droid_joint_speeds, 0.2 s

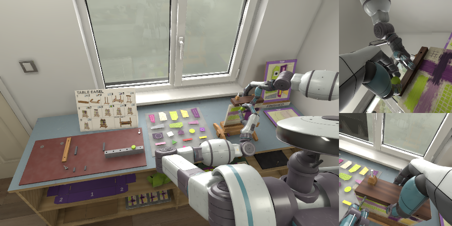R joints 137 52 -122 101 89 -35 50, 796 -190 322, -5 34 -94, 99 14 0, 54, tips 21 15 153, 30 89 155, 6 90 155. L joints 77 22 -89 110 -68 -76 60, 705 -127 318, 99 14 1, -7 53 -85, 18, tips 21 -38 153, 33 -76 155, 9 -77 154. Torso joints 477. Base. Camera -179 419 1112, 74 -8 -67, -9 -100 2

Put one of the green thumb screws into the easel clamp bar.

[0.00, 0.00, 0.00, 0.00, 0.00, 0.00, 0.00, 0.67, 0.000, 0.000, 0.000, 0.000, 0.000, 0.000, 0.000, 0.000, 0.000, 0.01, 0.01, 0.00, -0.01, 0.00, 0.03, 0.03, 0.97, 0.000, 0.000, 0.000, 0.000, 0.000, 0.000, 0.000, 0.000, 0.000, 0.000, 0.000, 0.000, 0.00]
